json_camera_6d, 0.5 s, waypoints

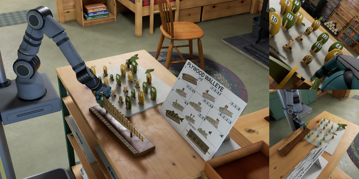R -152 45 1743, -8 77 63, 84 -29 46, 26, tips 12 11 104, 13 63 105, 6 38 53. Base. Camera 1059, 0 -85 -53
{"arm": {"position": [-0.152, 0.045, 1.743], "rotation": [-0.534, -0.565, 0.629, 0.842, -0.287, 0.457], "gripper": 0.026, "thumb": [0.012, 0.011, 0.104], "index": [0.013, 0.063, 0.105], "middle": [0.006, 0.038, 0.053]}, "base": [0.000, 0.000, 0.000]}

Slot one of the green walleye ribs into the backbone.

{"arm": {"position": [-0.151, 0.048, 1.745], "rotation": [-0.534, -0.566, 0.629, 0.842, -0.287, 0.457], "gripper": 0.011, "thumb": [0.012, 0.017, 0.104], "index": [0.013, 0.058, 0.105], "middle": [0.006, 0.038, 0.053]}, "base": [0.000, 0.000, 0.000]}
